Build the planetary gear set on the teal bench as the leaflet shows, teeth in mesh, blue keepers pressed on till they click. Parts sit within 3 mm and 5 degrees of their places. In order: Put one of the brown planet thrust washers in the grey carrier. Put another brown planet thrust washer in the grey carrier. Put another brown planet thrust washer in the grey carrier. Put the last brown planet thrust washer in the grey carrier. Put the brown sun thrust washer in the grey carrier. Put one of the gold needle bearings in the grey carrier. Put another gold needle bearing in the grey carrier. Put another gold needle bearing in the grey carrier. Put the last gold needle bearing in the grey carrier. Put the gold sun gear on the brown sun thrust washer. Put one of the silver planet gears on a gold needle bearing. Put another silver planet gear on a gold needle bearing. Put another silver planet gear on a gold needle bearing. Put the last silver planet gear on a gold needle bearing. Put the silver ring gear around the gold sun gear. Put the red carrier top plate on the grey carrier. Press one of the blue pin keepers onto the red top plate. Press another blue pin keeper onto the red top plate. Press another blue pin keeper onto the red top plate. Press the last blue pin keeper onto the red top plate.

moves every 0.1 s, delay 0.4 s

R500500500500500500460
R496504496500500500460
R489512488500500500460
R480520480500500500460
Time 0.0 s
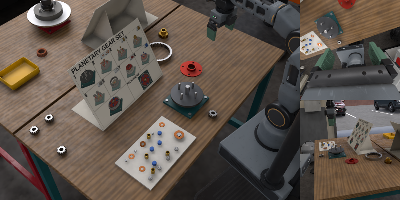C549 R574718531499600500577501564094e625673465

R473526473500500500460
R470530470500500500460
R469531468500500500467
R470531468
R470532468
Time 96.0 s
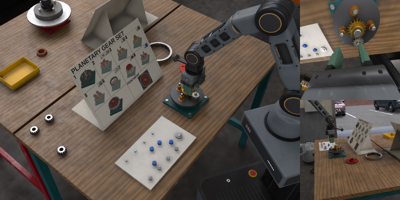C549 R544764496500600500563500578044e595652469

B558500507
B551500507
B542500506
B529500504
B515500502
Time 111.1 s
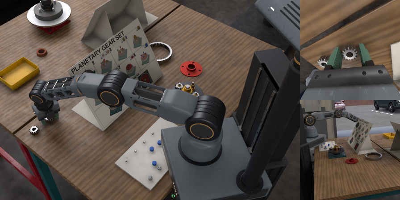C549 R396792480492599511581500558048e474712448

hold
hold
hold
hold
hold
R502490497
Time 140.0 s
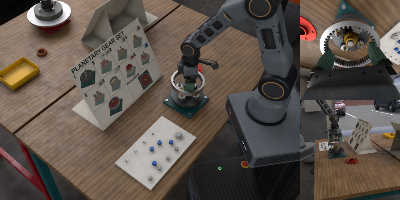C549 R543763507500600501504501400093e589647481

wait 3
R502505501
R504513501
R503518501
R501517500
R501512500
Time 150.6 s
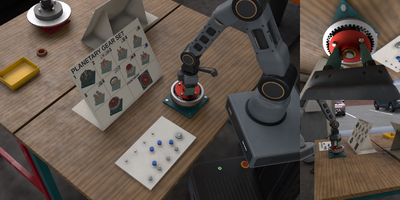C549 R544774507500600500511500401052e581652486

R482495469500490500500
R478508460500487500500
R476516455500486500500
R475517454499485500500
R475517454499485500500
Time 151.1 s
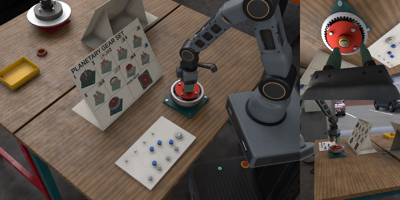C549 R541765501499600500517500401048e587648480

R475518454499485500500
R475518454500486501500
R475517454500486501500
R475517455499485500500
R476517457499486500500
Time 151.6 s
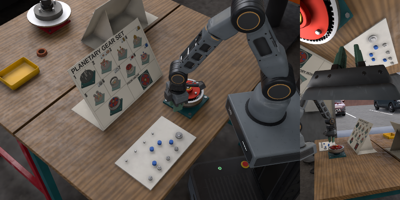C549 R529773477500600500543500410024e576652472

R482517468499490501500
R489515480499494501500
R495509492500497500500
R498503498
hold
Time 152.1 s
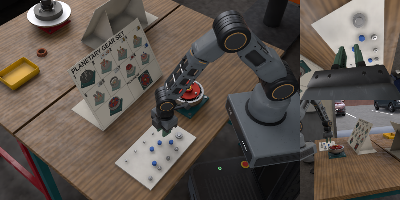C549 R516781453500600500564500423024e564661460

R500500500
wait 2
R499506499
R498513499
R498516499
R500514500
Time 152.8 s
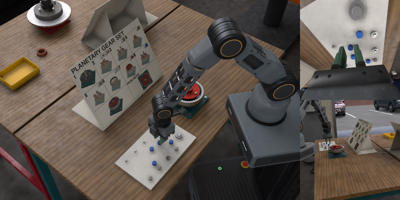C549 R514785450500600500567500426024e560665457

R501508500
R500502500
hold
R500500500500500500484
hold
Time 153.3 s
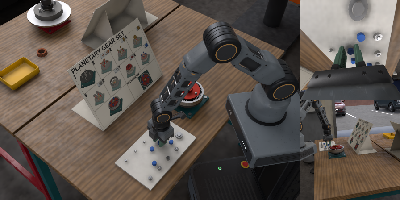C549 R514791450500600500567500426024e557669456

hold
hold
hold
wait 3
R500487501
R502475503
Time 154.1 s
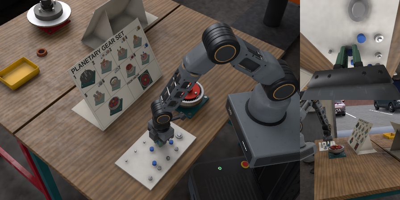C549 R514791449500600500567500426016e557669456

R509472515
R516476528500499500500
R522480539
R526483544
R527485545
R527486545
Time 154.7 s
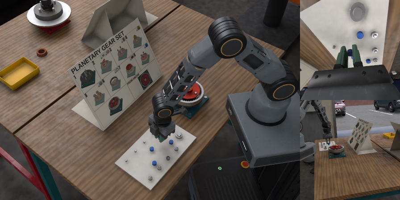C549 R515783452500600500567500426016e562663458

R527486546500499499500
R527486546
R527486546
R527486546
R527485546
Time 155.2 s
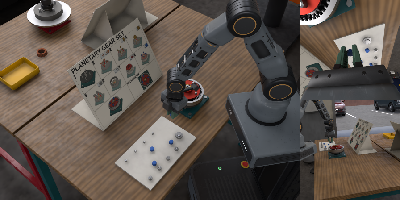C549 R528774475499600500568500426016e574653470

R526486546501499499500
R525489543
R523494539
R515504525
R506513512
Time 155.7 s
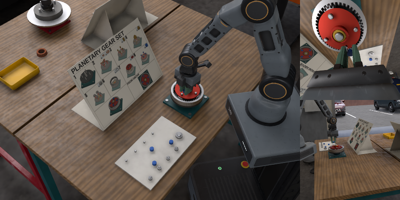C549 R542766500499600499568500427016e587648480

R501511504
R500504501
hold
hold
hold
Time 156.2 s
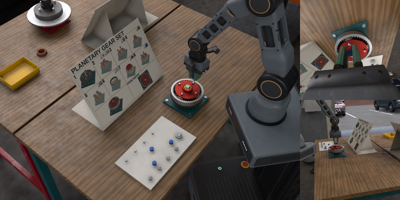C549 R551766516500600500569500428016e591648486

hold
R500507500
R499514500
R500514500
R500510500
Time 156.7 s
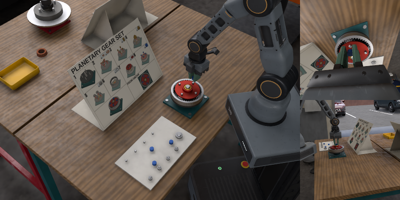C549 R551767516500600500569500428016e590648486

R501508500
R500508500
R500509500
R500509500
R500509500
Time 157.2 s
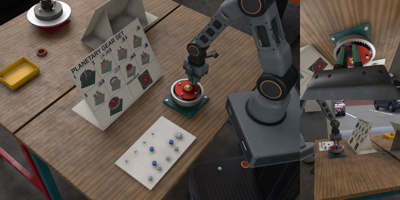C549 R551772516500600500569500428016e586650489

hold
hold
R500503500
R500498500
R500497500
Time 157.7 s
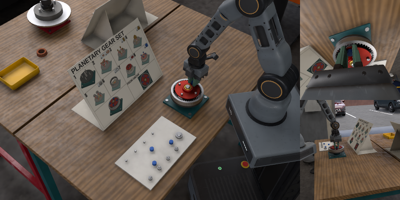C549 R551774516500600501569501428016e585651490

hold
hold
R500499500500500500510
R500500500500500500506
hold
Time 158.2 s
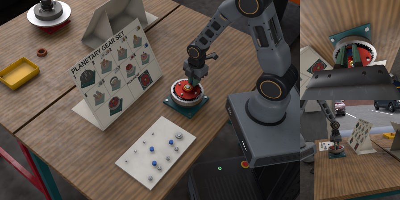C549 R551774516500600501569500428016e585651490

hold
hold
hold
hold
hold
R500489500
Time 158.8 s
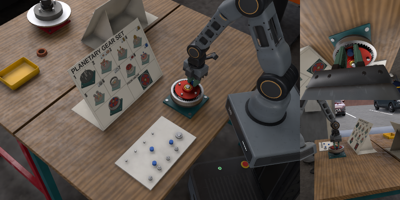C549 R551774516500600501569500428022e585651490

R499477498500500500503
R496474489
R491481478
R485494466
R481505457
R479511453
R479512452499500501500
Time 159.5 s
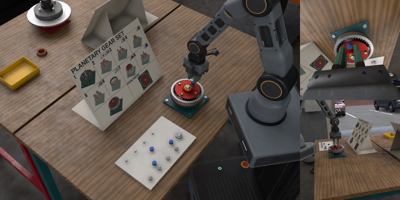C549 R551766514500600501569500428022e590648485

R480513451
R480513452
R479513452
R478513451
R479513451
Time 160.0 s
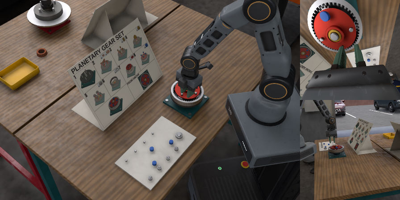C549 R541768492500600501569500428025e585648477

R479513452
R480515454
R482517460
R489519474
R495519488
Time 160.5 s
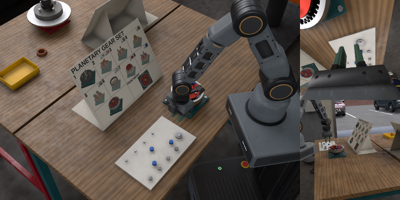C549 R531774466500600500569500428025e575653466

R498513497
hold
R500501500
hold
hold
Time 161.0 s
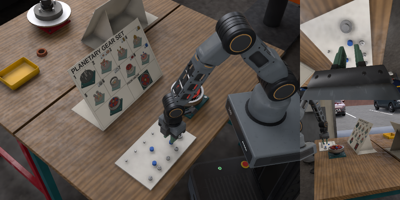C549 R524783449500600500569500428025e565661456

hold
R500507500
R500514500
R500516500
R500514500
R500508500
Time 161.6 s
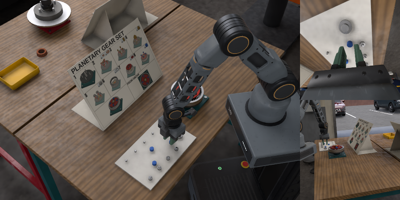C549 R524785449500600500569500428025e564661456

hold
hold
R501500500500500500483
hold
R500500500
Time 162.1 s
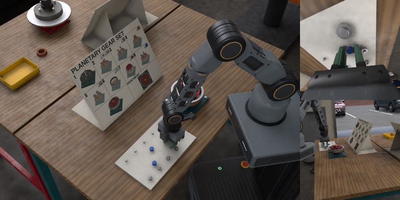C549 R524791449500600500569500428025e560666455

hold
hold
hold
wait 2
R500489500
R501478503
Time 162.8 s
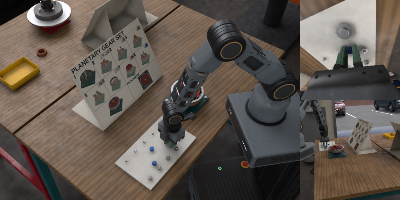C549 R524791449500600500569500428016e560666455

R504472514
R507474526
R509478537
R511481543
R513483546
R513484547
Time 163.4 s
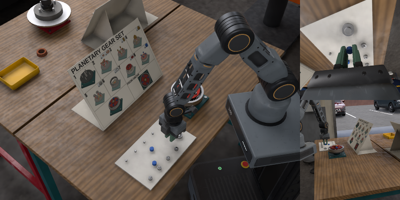C549 R525782453499600500569500428016e565660458

R513483547
R512483547
R512484546
R512486544
R509493532
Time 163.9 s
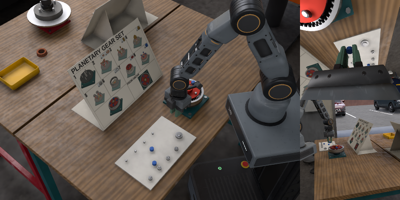C549 R531772476499600499569500428016e575653470

R505500519
R501503508
hold
R500500500
hold
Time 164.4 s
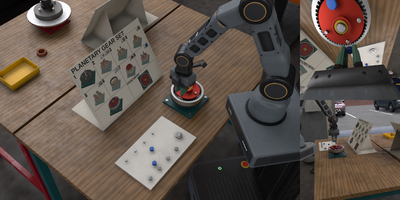C549 R536766497499600499569500428016e584649478

hold
R500507500
R500513500
R500513500
R500510500
R501509499
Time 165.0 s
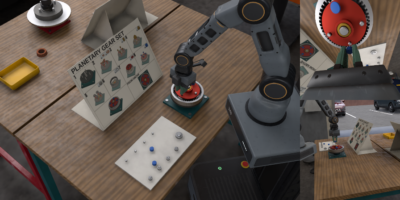C549 R536767498500600500569500428016e583649479

R500509500
R500509500
R500508500
hold
R500508499
